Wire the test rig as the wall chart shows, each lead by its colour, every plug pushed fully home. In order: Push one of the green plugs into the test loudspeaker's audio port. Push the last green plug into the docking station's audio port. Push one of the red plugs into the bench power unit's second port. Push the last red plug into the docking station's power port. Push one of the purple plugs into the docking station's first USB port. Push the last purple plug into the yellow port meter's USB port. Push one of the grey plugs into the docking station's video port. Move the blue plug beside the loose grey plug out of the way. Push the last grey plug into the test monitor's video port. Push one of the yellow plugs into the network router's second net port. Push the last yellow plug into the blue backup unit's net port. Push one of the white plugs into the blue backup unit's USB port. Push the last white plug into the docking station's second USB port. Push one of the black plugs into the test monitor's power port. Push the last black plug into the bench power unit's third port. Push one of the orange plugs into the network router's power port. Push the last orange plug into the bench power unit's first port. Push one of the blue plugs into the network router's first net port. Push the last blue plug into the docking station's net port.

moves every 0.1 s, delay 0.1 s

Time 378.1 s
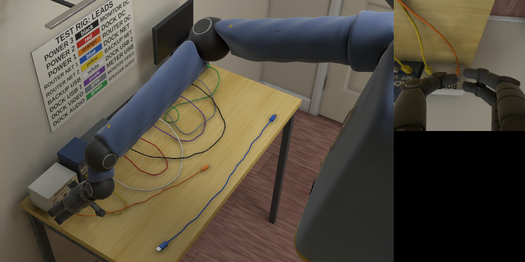C544 R403828507445576535446500416008t500486659i515515661m485516660e515706551

Rt500504499i500494499m500495500
R500500499t500504499m500495500
R495508502501500501500t500500499i500499499m500499499
R490515505t500502499i500498499m500498499
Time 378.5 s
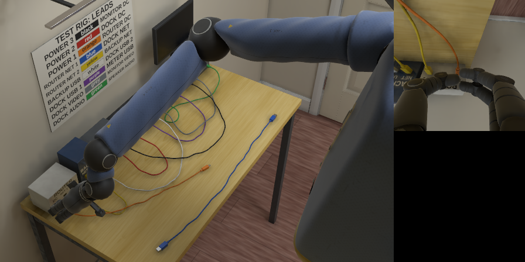C544 R403828507445576535446500416000t500490659i515508660m485510660e515706551

R490513506t500503498i500497499m500498499
R492506506
R494501505m500498499
R495499504t500500501i500499500m500499500
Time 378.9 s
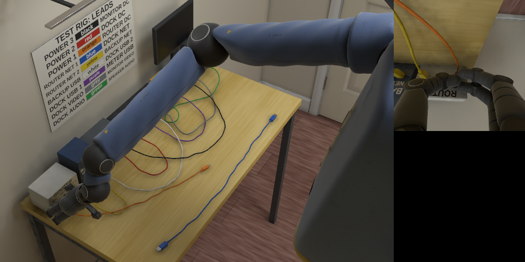C544 R399833510445575536445500416000t500492657i515506659m485508659e514709548

R495499504t500500501
R494499504t500500501i500498500m500499500
R494499504
R493499505
